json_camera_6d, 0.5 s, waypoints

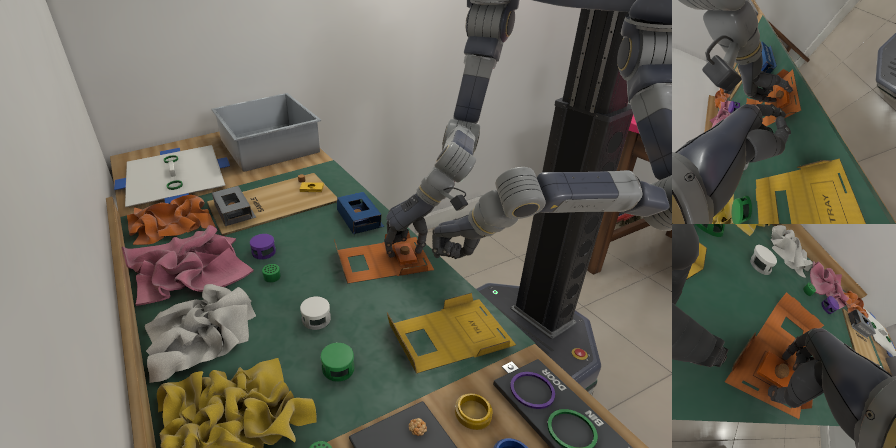R 162 62 1119, 6 83 56, -98 15 -11, 32, tips 16 14 125, 15 79 125, 7 44 70, -10 41 63, -21 39 57. L 237 90 969, -13 91 39, 50 40 -77, 0, tips 33 -78 95, 29 -110 122, 5 -40 64, -10 -37 59, -22 -38 54. Base. Camera 1523, -6 -83 -56
{"right": {"position": [0.162, 0.062, 1.119], "rotation": [0.174, 0.543, -0.822, -0.983, 0.149, -0.110], "gripper": 0.032, "thumb": [0.016, 0.014, 0.125], "index": [0.015, 0.079, 0.125], "middle": [0.007, 0.044, 0.070], "ring": [-0.010, 0.041, 0.063], "little": [-0.021, 0.039, 0.057]}, "left": {"position": [0.237, 0.090, 0.969], "rotation": [0.858, -0.097, 0.504, 0.497, 0.398, -0.771], "gripper": 0.000, "thumb": [0.033, -0.078, 0.095], "index": [0.029, -0.110, 0.122], "middle": [0.005, -0.040, 0.064], "ring": [-0.010, -0.037, 0.059], "little": [-0.022, -0.038, 0.054]}, "base": [0.000, 0.000, 0.000]}

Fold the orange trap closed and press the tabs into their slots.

{"right": {"position": [0.160, 0.049, 1.111], "rotation": [0.174, 0.543, -0.822, -0.983, 0.149, -0.110], "gripper": 0.028, "thumb": [0.015, 0.019, 0.125], "index": [0.015, 0.075, 0.125], "middle": [0.007, 0.043, 0.073], "ring": [-0.010, 0.041, 0.067], "little": [-0.021, 0.039, 0.059]}, "left": {"position": [0.236, 0.090, 0.971], "rotation": [0.858, -0.096, 0.504, 0.497, 0.398, -0.771], "gripper": 0.000, "thumb": [0.033, -0.078, 0.094], "index": [0.029, -0.109, 0.122], "middle": [0.005, -0.041, 0.064], "ring": [-0.010, -0.038, 0.059], "little": [-0.022, -0.038, 0.054]}, "base": [0.000, 0.000, 0.000]}
